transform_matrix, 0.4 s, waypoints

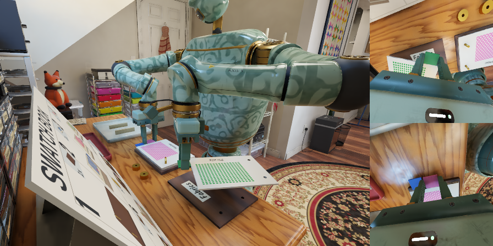R 410 -44 30, 0 0 -100, -100 -2 0, 33. L 455 236 81, 1 0 -100, -49 -87 -1, 33. Base. Camera 714 567 317, -59 -75 -31, -79 61 2
right matrix: 0.016 -1.000 -0.004 0.410 -1.000 -0.016 0.000 -0.044 0.000 0.004 -1.000 0.030; gripper: 0.033
left matrix: 0.870 -0.493 0.014 0.455 -0.493 -0.870 -0.001 0.236 0.013 -0.006 -1.000 0.081; gripper: 0.033
base: 0.000 0.000 0.000

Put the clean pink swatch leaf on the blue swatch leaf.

right matrix: 0.005 -1.000 -0.001 0.409 -1.000 -0.005 0.006 -0.044 -0.006 0.001 -1.000 0.030; gripper: 0.044
left matrix: 0.870 -0.493 0.013 0.455 -0.493 -0.870 0.000 0.236 0.011 -0.006 -1.000 0.081; gripper: 0.000
base: 0.000 0.000 -0.001
